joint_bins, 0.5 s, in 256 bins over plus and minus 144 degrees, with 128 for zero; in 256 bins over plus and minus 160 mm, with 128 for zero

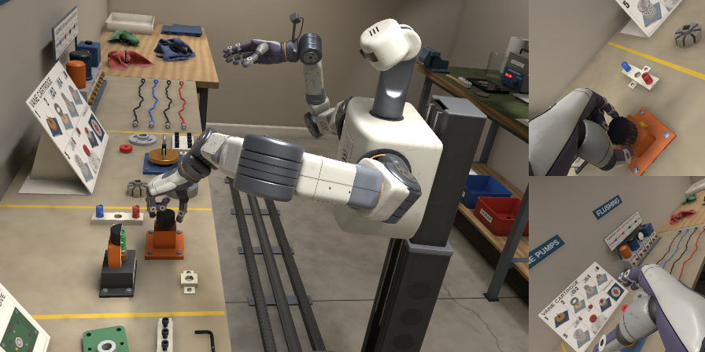R joints 16 64 42 141 -119 91 -73, 427 -376 368, 80 49 -35, 54 -84 5, 96, tips 15 -12 123, 21 106 124, 4 106 125, -13 107 122, -28 104 102. L joints 116 37 -118 117 65 -59 82, 540 103 92, 0 -1 -100, -99 13 0, 32, tips 15 -14 125, 15 -79 126, 7 -44 74, -10 -40 66, -21 -39 60. Torso joints 633. Base. Camera 362 1142 724, -4 -90 -44, -99 -1 11

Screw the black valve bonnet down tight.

128 128 128 128 128 128 128 255 128 128 128 128 128 128 128 128 128 128 128 128 128 128 128 126 114 131 116 143 101 168 73 128 125 128 128 130 128 128 128 128 128 128 128 128 128 128 128 128 128 128
